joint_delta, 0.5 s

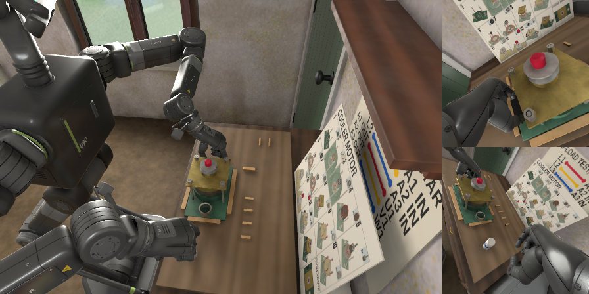R joints 119 81 -108 126 92 -58 11, 394 -274 164, -1 0 -100, 81 58 -1, 9, tips 17 30 106, 18 65 108, 6 43 74, -10 40 66, -21 39 59. L joints 90 41 -103 130 41 -77 102, 407 86 45, 0 -14 -99, -100 -3 0, 21, tips 15 -23 124, 15 -72 125, 6 -45 63, -10 -42 56, -22 -42 51. Torso joints 289. Base. Camera 546 -530 744, -13 70 -70, 99 15 -3

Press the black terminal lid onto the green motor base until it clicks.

R500500500500500500500501t500500500i501501500m500500500r500500500l500500500 L492498496496489502503485t504460484i506540482m500500500r500500500l501501501 B500500500
